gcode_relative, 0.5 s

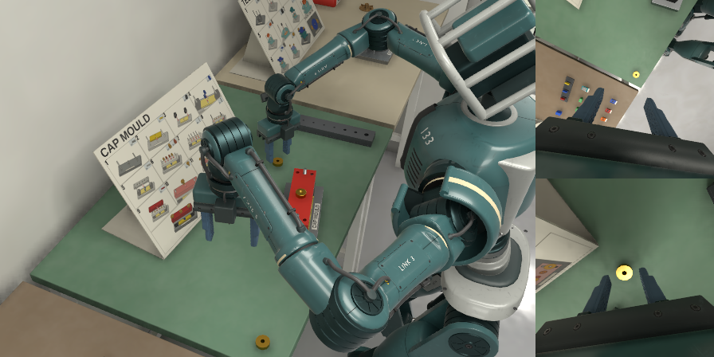R 508 -145 40, 0 0 -100, -46 -89 0, 48. L 379 380 302, 0 0 -100, -97 -25 0, 68. Base. Camera 61 967 1046, 29 -68 -68, -92 -40 1

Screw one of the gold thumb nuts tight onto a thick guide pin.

T1 G91 G1 X0.3 Y0.2 Z-20.3
